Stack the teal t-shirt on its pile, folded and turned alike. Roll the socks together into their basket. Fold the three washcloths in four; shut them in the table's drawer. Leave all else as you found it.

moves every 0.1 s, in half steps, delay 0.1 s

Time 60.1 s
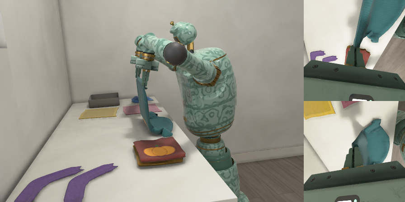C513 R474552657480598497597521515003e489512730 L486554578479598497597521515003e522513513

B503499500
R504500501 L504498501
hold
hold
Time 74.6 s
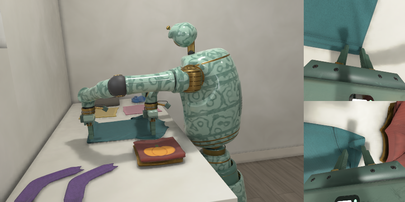C513 R494615571500600500515500401039e492559643 L414617569500600500514500401032e463543518

R510518500 L496514501
R506512501 L498508499
R504506501 L500504500
L500502500500500500497
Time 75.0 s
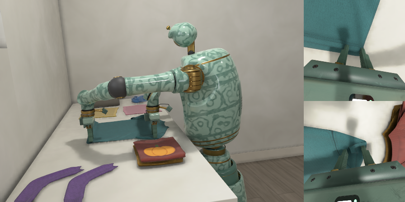C513 R495619571500600500515500401039e492561643 L413620569500600500514500401032e463545519

L502500500500500500496
L502498500
hold
hold
hold
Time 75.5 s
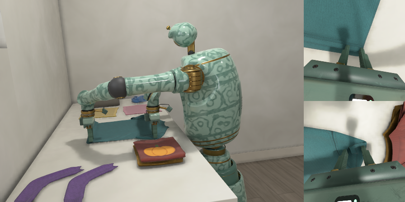C513 R496619571500600500515500401039e492562643 L413620569500600500514500401028e463545519

R500500500 L500500500
R500502500 L500502500500500500503
R502504500 L502506500
R502504500 L502506500
R502504500 L502506500500500500497
R500506500 L500504500
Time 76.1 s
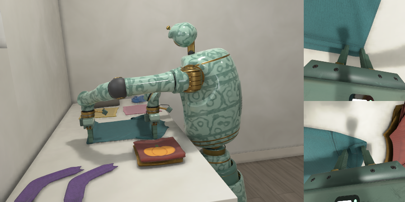C513 R496620571500600500515500401039e493562643 L413621569500600500514500401031e463546519

R500506502 L500506500
hold
R500504500
R500504500
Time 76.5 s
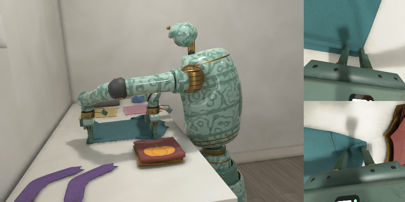C513 R496620571500600500515500401039e493563643 L413622569500600500514500401028e463546520

R500504502500500500496 L500504500500500500497
R501506504 L500506502500500500496
R499504506502500500493
R500504508 L501504504
R498504509502500500495 L501504504500500500497
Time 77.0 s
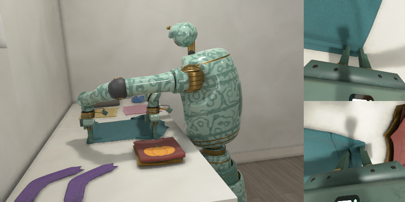C513 R496620571500600499515499401031e493563644 L413622569499600500514501401024e463546520

R498504509 L501506504
R498506509502500500495 L501506504500500500496
R500504508 L499504506
R500504508500500500495 L499504504500500498497
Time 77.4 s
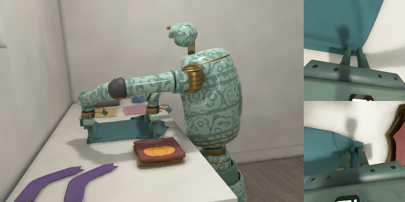C513 R495620572500600500515499401022e493563645 L413622570499600501514501401018e463546520

R498506509 L501506506
R497504507502500500495 L501506504500500500497
R499504506 L501504504
R498506509502500501494 L499504506500500500494
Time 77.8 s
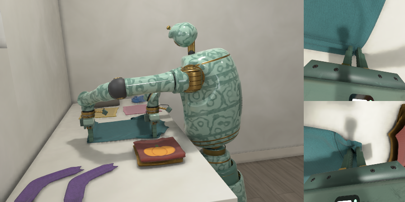C513 R495620574500600499515499401012e492563646 L413622571500600500515500401013e462546521

R498504511500502502494 L498506511500500500494
R498504511 L500506508500500500495
hold
L500504502
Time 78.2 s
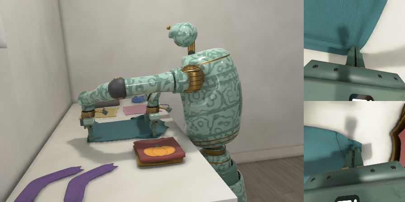C513 R495620575500600499514499401005e492563647 L413622572499600500515501401002e462547522

R499506502
L500506502
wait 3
R499496504 L500500502
R499486506502498500500 L500494502
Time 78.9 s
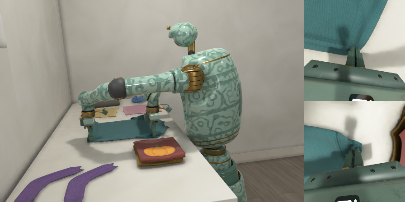C513 R495620575500600499514499401004e492563648 L413622572499600500515501401002e462547523

R499476506 L499488504
R500468508 L499482506498500499500
R499466513 L499480506
R497468515501500498500 L500482508
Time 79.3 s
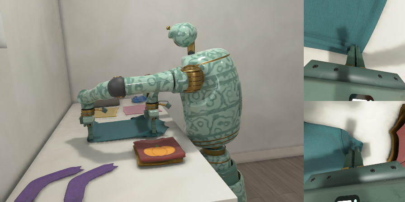C513 R495615577500600500515500401004e491559649 L412619573500600500515500401002e462545523

R496470517 L498482509
R499472521 L498482511
R498472525 L499484513
R496476528 L499486515
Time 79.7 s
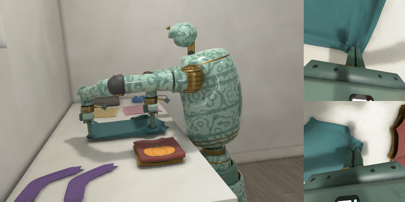C513 R494609581501600501515500401004e490555652 L412615575500600499515499401002e462543525

R497480530 L497488515
R497484530 L498490517
R497486531 L498492517
R495486532 L498492517
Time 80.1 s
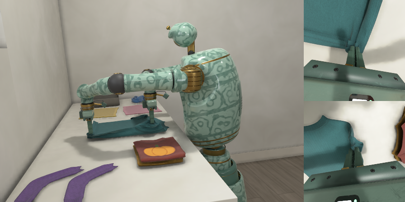C513 R493605587501600501515500401004e490552658 L411613579500600499515499401002e461542528

R494488534 L498492517
R496492534 L498494517
R498494527 L499496515
R498496519 L498496511
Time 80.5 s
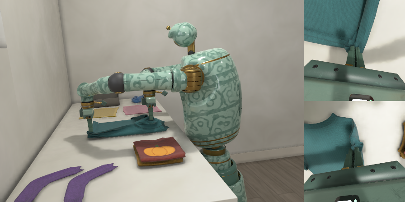C513 R492603594501600500515500401004e491550665 L411612582500600499515499401002e461542532

hold
R501500504
L502500500
hold
hold
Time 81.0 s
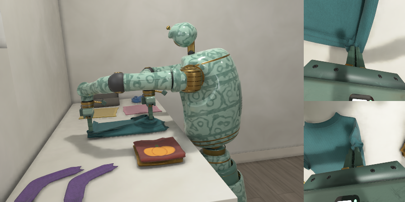C513 R492602596501600501515501401004e491550668 L411612583500600500515499401002e461542533

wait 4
R500500508 L501498504
R500500516 L500498508
R498500525 L499500515
R497502531 L498500517
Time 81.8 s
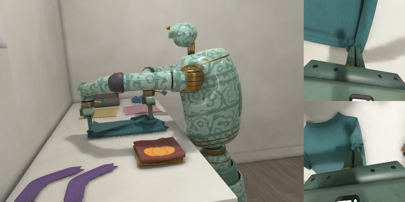C513 R492602599501600501515501401004e491550670 L410612584500600500515499401002e461542534

R498504533498502500500 L498498517
R498504533 L498498517500500502500
R497506531 L497500515
R499510529e511512528 L499504515
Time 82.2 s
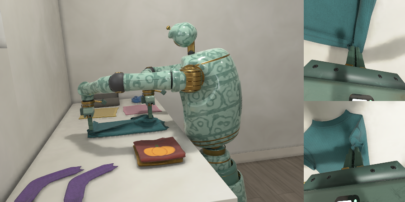C513 R491603606500600500515500401004e493550677 L410612588500600500515500401002e461542538

R499516529 L499506515
R499520529 L497510515
R496522526 L497512513
R497524521 L498512511
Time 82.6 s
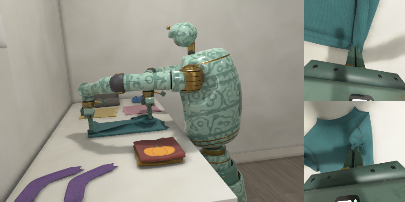C513 R490607612500600500514500401004e496553683 L409614591500600500515500401002e461544542

R500526516 L500512508
R501528514 L500514508
R501530512 L499516506
R500530510 L499516506
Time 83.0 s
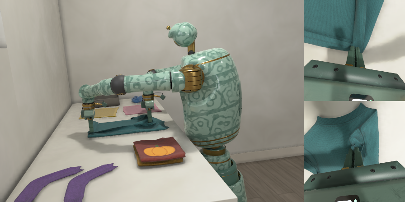C513 R489613615500600500515500401004e498556687 L409617593500600500515500401002e461546545

R499524506 L501512504
R500518502 L502510501
R500510502
L500502500
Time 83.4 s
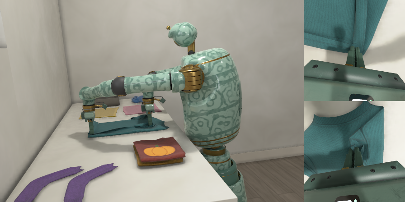C513 R489618616500600500514500401004e499559688 L409619594500600500515500401002e462548546

hold
hold
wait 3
R502498500500500500513 L502498500502500500513
R502492500500500500520 L502494500502500500520
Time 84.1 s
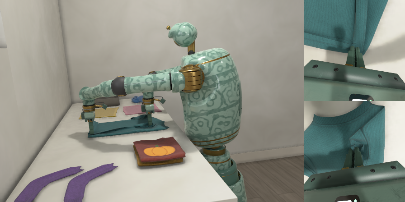C513 R489618617500600500514500401004e499559688 L409619594500600500515500401002e462548547

R500474500 L500476498
R500454500500498500500 L500456498
R499446502500492500500 L502446500500496500500
R497446505500486500503 L506448499500492500503
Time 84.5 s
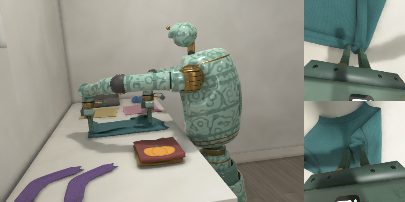C513 R489612617500600500516500401024e498556688 L409613594500600500515500401022e461545545

R491450514500482500500 L508452498500488500500
R485454524500478500500 L510456498500486500500
R478458536500476500500 L512460499500486500500
R472462546500478500503 L516464498500486498504
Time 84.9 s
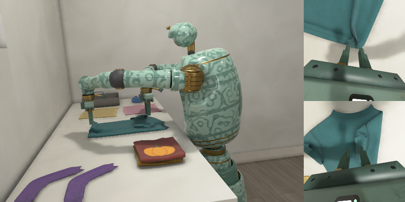C513 R487601621500600500530500405027e499547691 L410604593500600500524500403025e461539542

R465466553502478500500 L520468497500486498500
R461470563502478500500 L522472497500486500500
R455476572500478500500 L526478496500488500500
R454484577500478500500 L528484495500488500503
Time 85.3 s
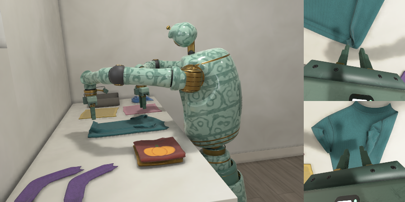C513 R479594633500600500545500411030e504540699 L414597593500600500533500406029e461534539

R460490565502482500500 L524490496500490500500
R470494546502488500503 L518494496501492498500
R485498524
R496500509500498502500 L504498499500498500500
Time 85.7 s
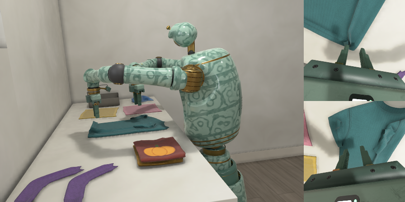C513 R471593645501600500555500417033e510536706 L418595592501600501540501408032e462532534

hold
hold
R501498498 L500500500
hold
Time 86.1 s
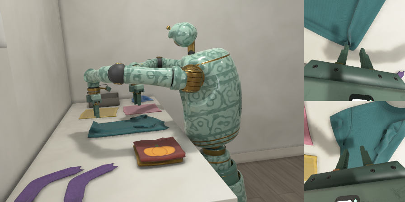C513 R471593646500600500556500417033e510536707 L419595592500600501540501408032e462532534

hold
hold
B500498503
B500492511
B500482522
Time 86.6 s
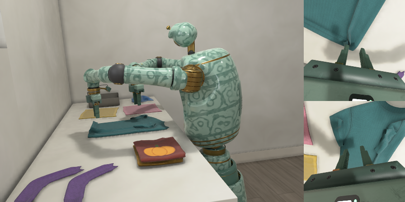C513 R471593645500600500556500417033e510536706 L419595592500600501541501409032e462532534

B500473534
B501464544
B501457554
B502450563
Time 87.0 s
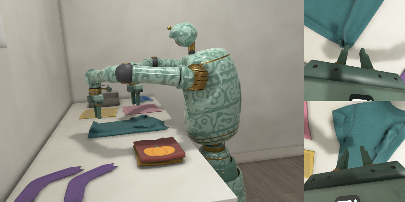C513 R468592646500600500565500424033e501536710 L422595587500600501550501414032e470532534

B503445570
B503441575
B503438578
B503437579
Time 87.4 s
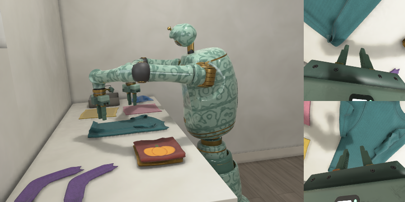C513 R463593645500600500579500439033e482536715 L430595578500600501567501426032e487532536

B504438579
B503439577
B503442573
B502447567
